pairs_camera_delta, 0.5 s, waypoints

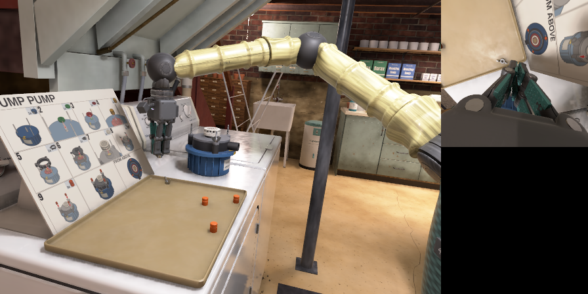R -180 3 911, -8 97 24, -63 -23 74, 3. Camera 342, 7 -97 -24

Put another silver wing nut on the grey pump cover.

position x=+48 y=-104 z=+53 rotation rx=+0.1 ry=-0.4 rz=-0.3 grip=-2
